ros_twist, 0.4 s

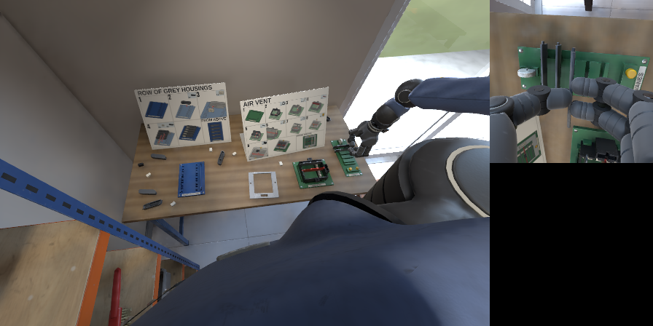R 389 -769 928, 14 -4 -99, -93 35 -14, 0, tips 0 -11 158, 15 9 160, -15 9 160. Camera 113 -44 1720, 47 -24 -85, -47 -88 -1

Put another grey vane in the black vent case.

twist: {linear: {x: -0.022, y: 0.172, z: 0.040}, angular: {x: 0.08, y: 0.08, z: 0.00}}
gripper: {position: 0.000}
thumb: {thumb_x: 0.000, thumb_y: 0.000, thumb_z: 0.000}
index: {index_x: 0.000, index_y: 0.000, index_z: 0.000}
middle: {middle_x: 0.000, middle_y: 0.000, middle_z: 0.000}
